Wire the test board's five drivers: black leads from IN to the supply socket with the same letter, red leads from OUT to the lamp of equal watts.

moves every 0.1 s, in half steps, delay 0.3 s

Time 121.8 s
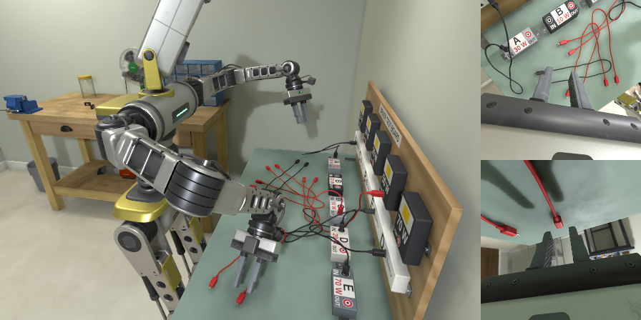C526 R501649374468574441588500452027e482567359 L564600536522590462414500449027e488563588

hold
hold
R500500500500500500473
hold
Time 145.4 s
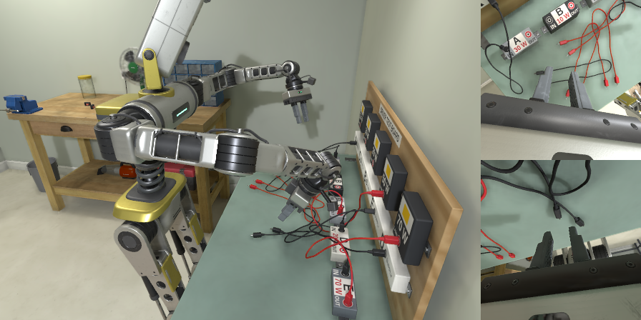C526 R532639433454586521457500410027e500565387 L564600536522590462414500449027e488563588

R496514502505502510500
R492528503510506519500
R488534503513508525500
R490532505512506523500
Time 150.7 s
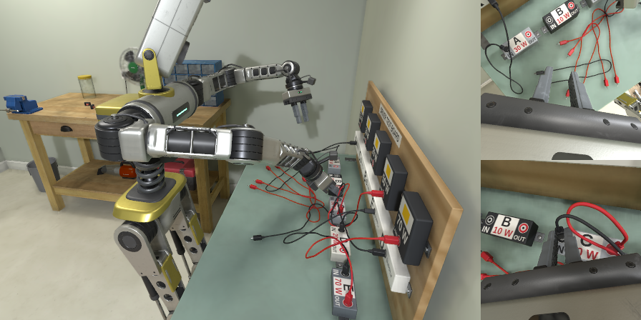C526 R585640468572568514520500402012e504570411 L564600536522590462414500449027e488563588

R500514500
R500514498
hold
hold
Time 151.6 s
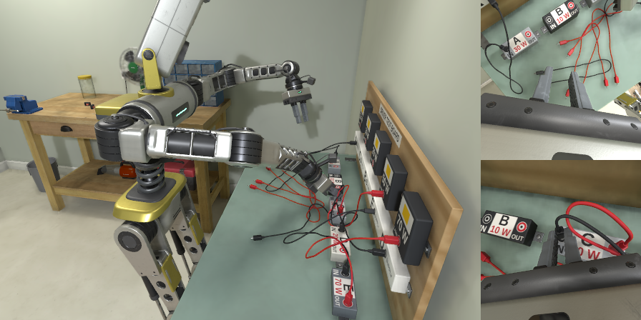C526 R585643468572567514520500402012e504572411 L564600536522590462414500449027e488563588

R500546498e495538507
R500548498e492536505
R498544498e495528507
R500522498
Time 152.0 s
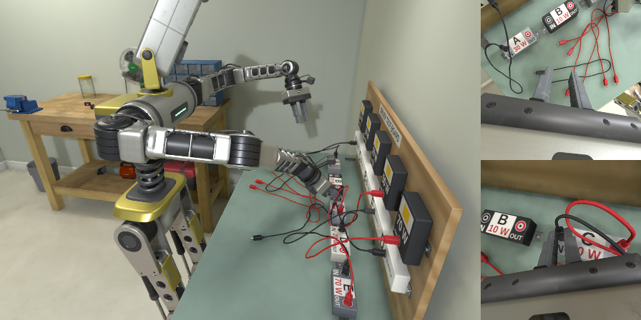C526 R585644468574566515520499402012e503576411 L563599536523590462414501449027e488563588

R500500498
R500496498
R498496498
hold
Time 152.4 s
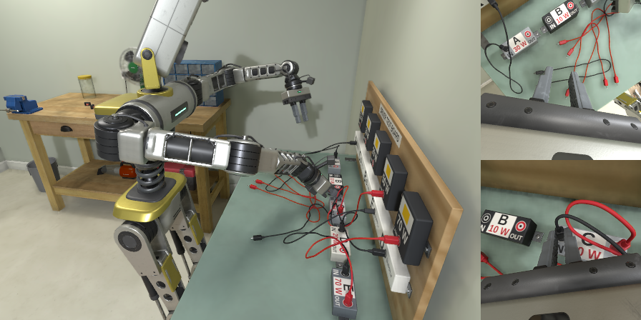C526 R585644468574566515520500402012e503577410 L564600536523590462414501449027e488563588

hold
R498500498500500500504
R498504498500500500512 L497500494500502500500
L489498473498514500500
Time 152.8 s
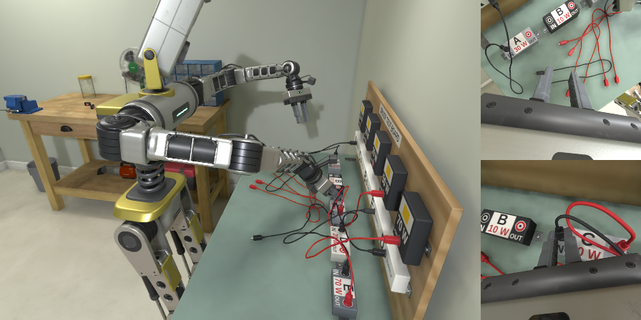C526 R585644468572568514520500402012e503576410 L565600537522590462414500449027e488563588

R496498496 L479496448496526498500
R479476492 L471498429496532498500
R458452486 L468504421496534498500
R443438474500502502500e497442436 L468508419494536499500
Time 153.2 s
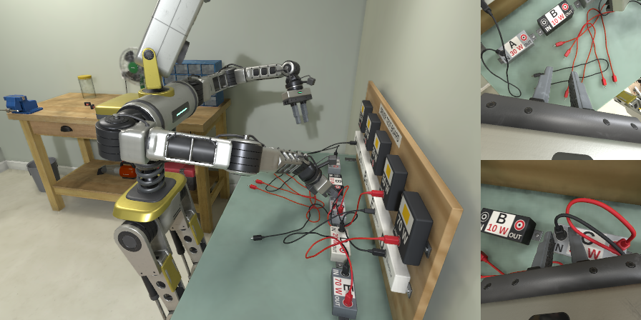C526 R585644467572568514520500402024e503576410 L563599532520590460410500456027e489563588

R434438461500504502503e493440430 L468510421494538499500e531498485
R434442448498510504500e485444433 L468512421494536499500e534498480
R437446438499516506500e482448438 L468512421494536499500e536502476
R442452428499518508500e475452436 L468514421494536501500e537506470
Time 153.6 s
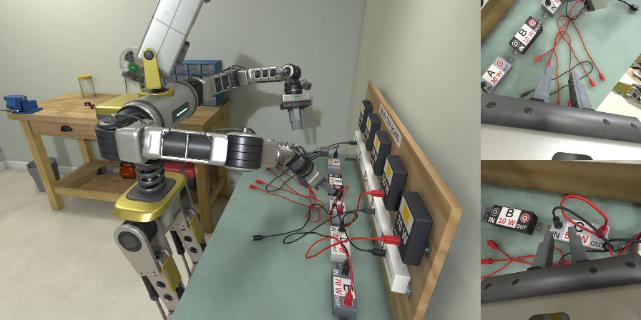C526 R573632462571569513518500402027e503565396 L555601513507587452401500484027e495563584

R447456419499518508500e471460437 L468518421494536501500e545506469
R451464413499520510500e465464433 L470520423494536501500
R455468410499520510500e459466432 L468520423494536503500
R458472406501520508500e455474436 L468522423494536503500
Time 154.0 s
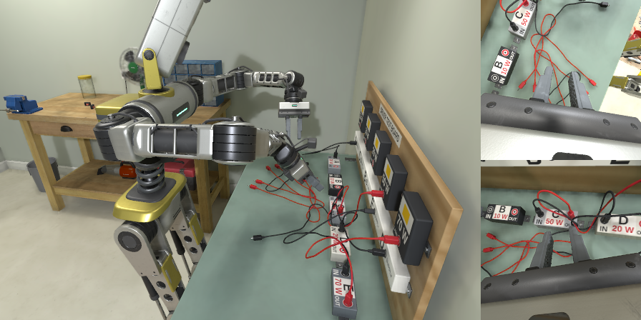C526 R562622449570572505508500400027e499557386 L548603498496586448400500509027e501564580

R462476403501520508500e449476435 L470526425494536501500
R462476403501520508500e443476435 L470526425494536501500
R460476406501518508500 L468528425494536503500
R460478404499518508500 L470530427494536505500
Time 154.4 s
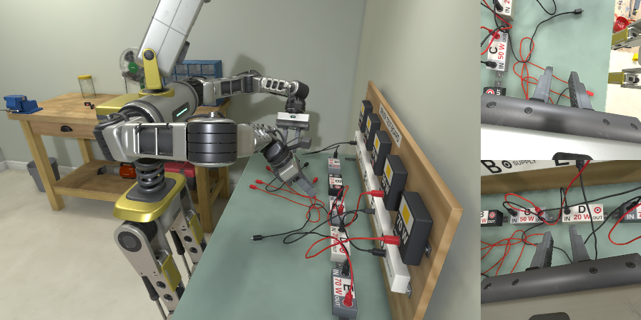C526 R552615429565576496493500400027e490550371 L541608481480583448407500536027e511566571

R462480403501520508500 L470532427496536504500
R462480405501520508500e426492447 L470534427496536502500
R460478406501518508500e423494454 L471536429494536503500
R460480406503518508500e419498458 L471536431494536505500
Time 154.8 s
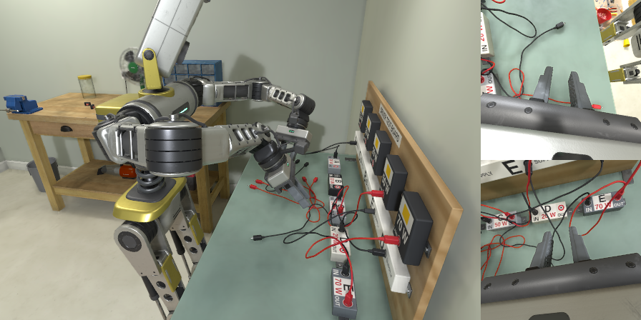C526 R543610408560579487479500402027e476546357 L535615464464580453420499560027e521571557

R462482403503520508500e422508464 L471540431496536504500
R462482403501520508500e422512468 L473544432498536504500
R462482403503518508500 L473548436498534504500
R462484405503518508500 L474550444496532504500
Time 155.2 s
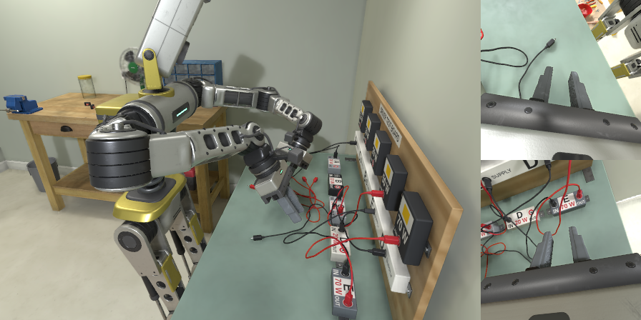C526 R534605387553583481465501406027e459546346 L528623449449578462440500580027e527577538

R465484409503518508500 L477554454496530502500
R469486417503516506500 L485550469498524502500
R475490428502514504500 L490540485500516502500
R480494444500512504500 L497522494
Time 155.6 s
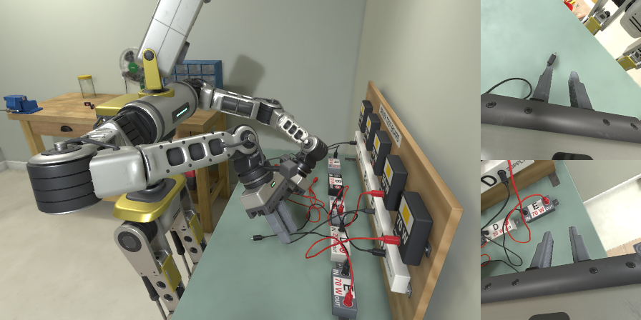C526 R525602366545586476453500412027e442550340 L522633435438575476463500593027e528583517

R486496459500510504500
R494498479
R499500492 L500500500
hold
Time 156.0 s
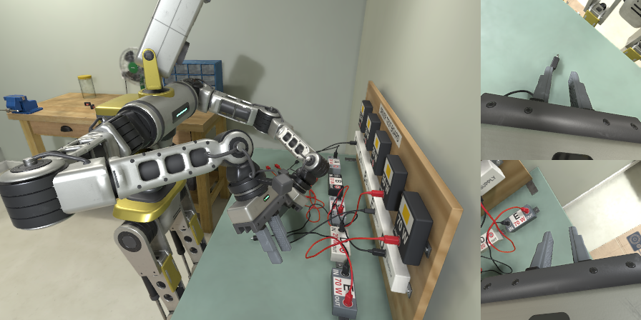C526 R520599351539588474444500417027e432554339 L520640432435574482473499596027e525587506

hold
L476526484500502500500
L455552470
L459556476
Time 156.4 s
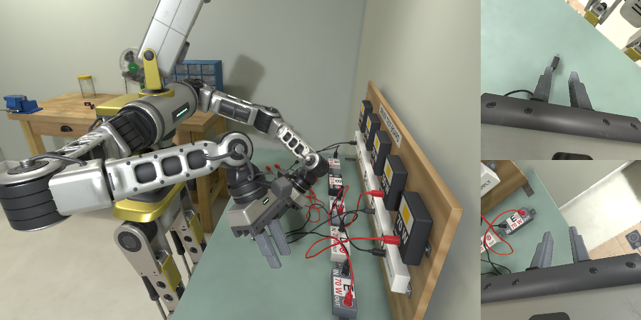C526 R520599350539588473443500418027e431555338 L520641432436574482472500596027e526587506

L479544490
L492530499
L498516500
L500508498
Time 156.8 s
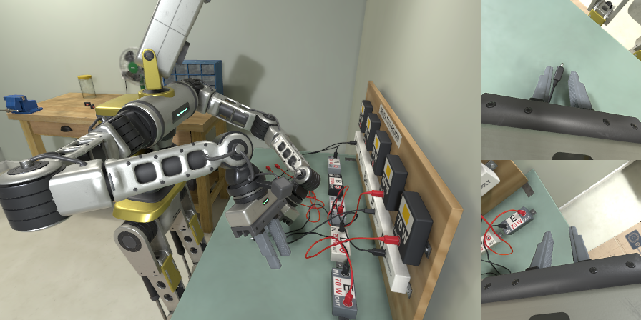C526 R520599349539588473443500418027e431555338 L513650428435574483473499596027e523592503

hold
L500500500
L500498500500500500473
hold
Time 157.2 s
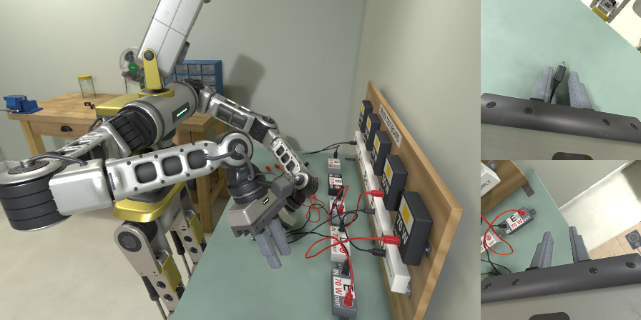C526 R520599350539588473443500418027e431555339 L512654428435574483473499596027e522594502

L500500500
hold
hold
hold
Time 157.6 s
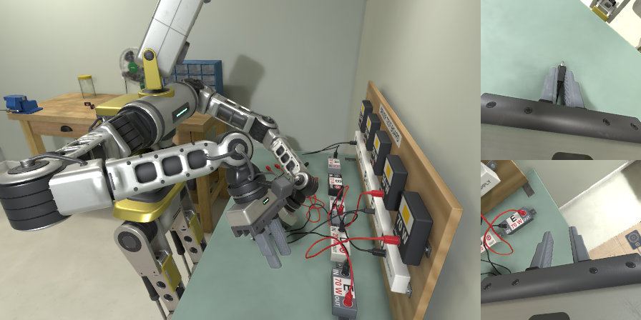C526 R520599350539588473443500418027e431555339 L512653428435574483473499596012e522594502

L504472502500490500500
L507444505502480500500
L511436511504472502500
L516440514504466504500e520468558
L520442520504462504500
L525446524504462504500
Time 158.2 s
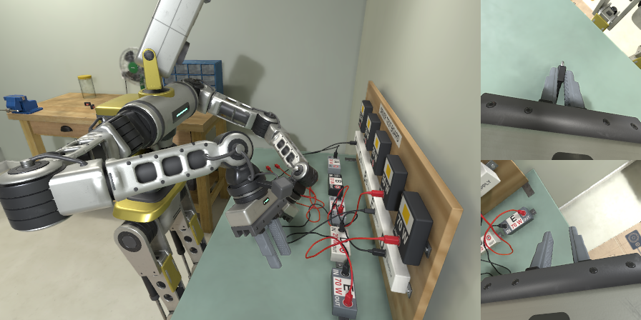C526 R520599350539588473443500418027e431555339 L514644429438575475461498592012e525590510

L531450527502462504500
L533454531502462504500
L536458533502462504500
L538462534502462504500
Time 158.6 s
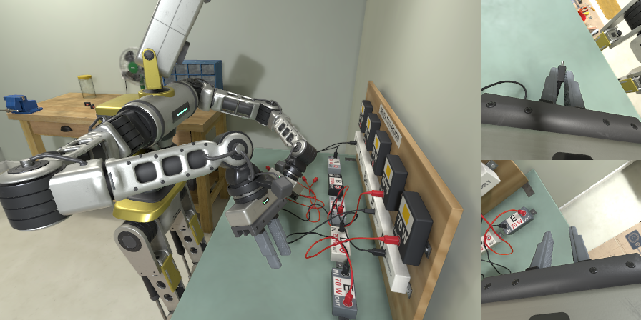C526 R520599350539588473443500418027e431555338 L518633433445574462439495579012e528585520

L540466538505462506500
L542468538503464506500
L542470538502464504500
L542472540502462504500
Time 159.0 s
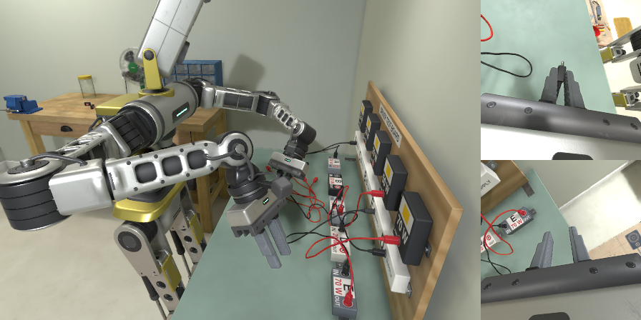C526 R520599350539588473443500418027e431555338 L526624440456574449419491558012e527580535

L543476542503462506500
L544478542501462506500
L546480541500462504500
L546484541500464504500
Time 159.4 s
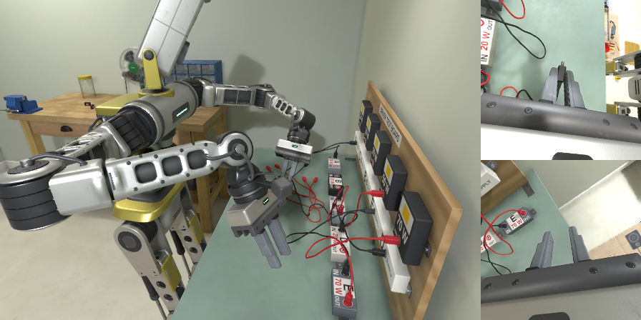C526 R520599350539588473443500418027e431555338 L536618449469573439406487532012e525576547

L547486543500464504500
L545488544501462506500
L547492543501462506500
L547496543498462504500e477484534
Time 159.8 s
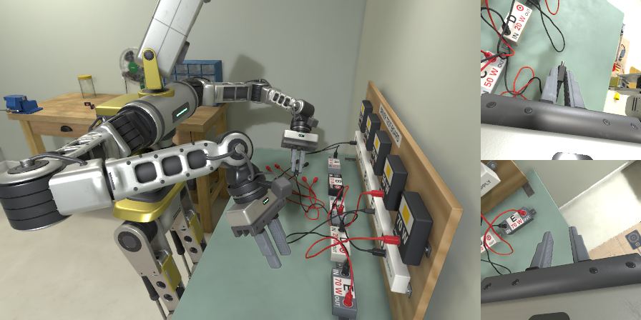C526 R520599350539588473443500418027e431555338 L546614458485573433401483504012e520573557

Re498496500 L547498545498462504500
L547500545498462504500
L549504545498462504500
L547508545498462504500
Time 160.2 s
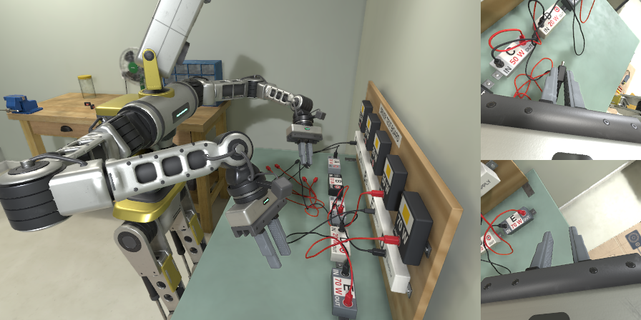C526 R520600350539588473443500418027e431555338 L556612468502572431405479476012e516570565

L547510543498462504500
L547510543498462502500
L548512541496462502500
L550514539496462504500
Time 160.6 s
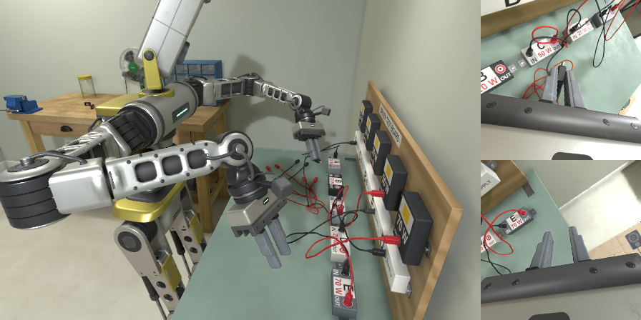C526 R520599350539588473443500418027e431554339 L568614479522571433419475447012e510568571

L552514537496462504500
L554512535496462502500
L557514530496462502500
L559514524496462502500
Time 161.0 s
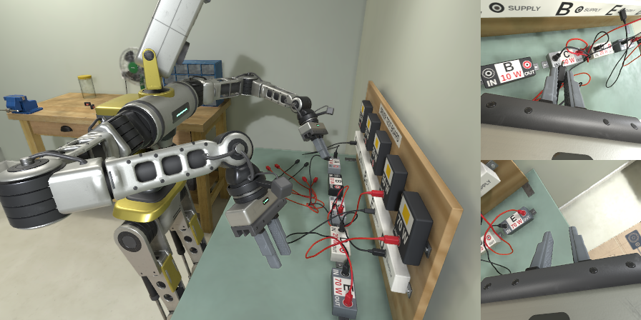C526 R520599350539588473443500418027e431554339 L578616487536571439436472429012e509568573

L560514518496462500500
L560514512496462500500
L555512504496470500500
L546510499498478500500
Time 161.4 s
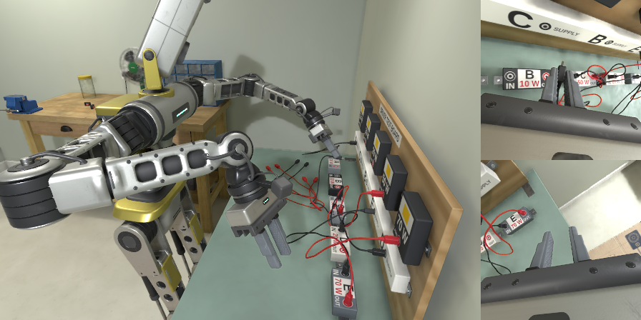C526 R520599350539588473443500418027e431554339 L590619493551570450459468415012e511569571

L526506497498488500500
hold
L500498502
hold
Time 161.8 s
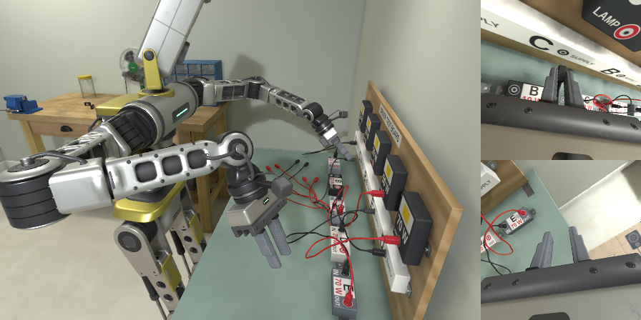C526 R520599350539588473443500418027e431554339 L601622493560569459477466409012e516571565

L502500500
L506500499
L510502499
L512502499
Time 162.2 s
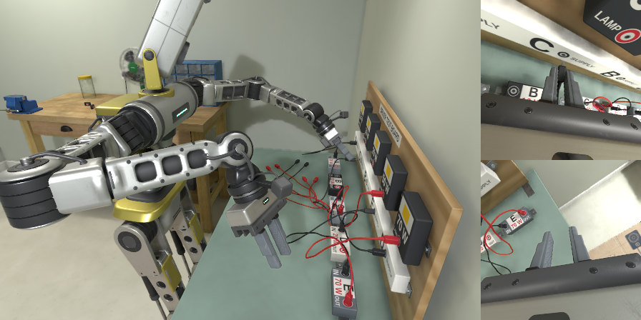C526 R520599350539588473443500418027e431554339 L602621494560569459477466409012e516571564

L512500497
L510498497
L512500499
L518500496500498498500e509494487
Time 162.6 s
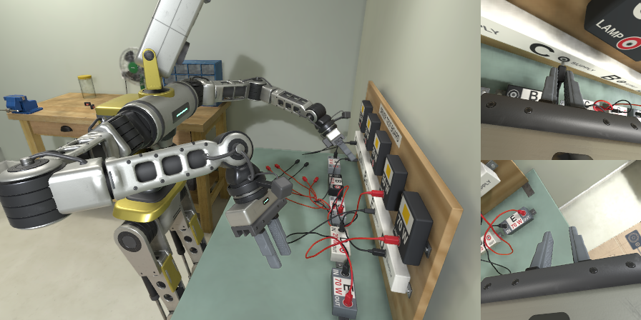C526 R520599350539588473443500418027e431554339 L604622493560569459477466409012e517571563

L525500493
L527500493
L527500493
L529502493
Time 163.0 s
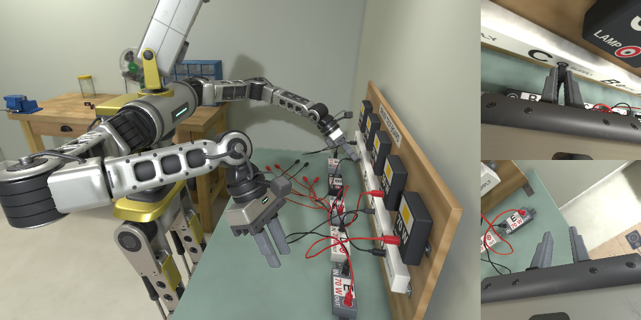C526 R519599350539588473443500418027e431554339 L606621493561569460478466409012e518571561

L528502495
L514502499
L500502500
L498502500
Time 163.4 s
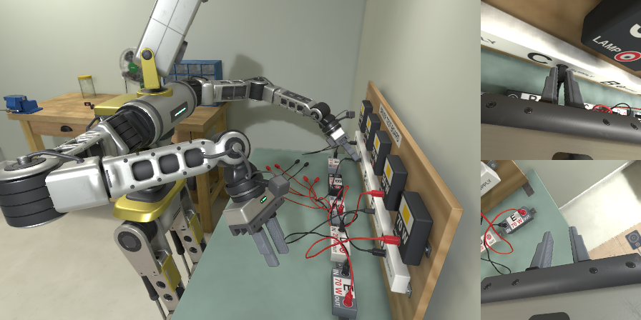C526 R519599350539588473443500418027e431554339 L607621493559570460478466409012e519571559

L498502500500500498500
hold
hold
hold
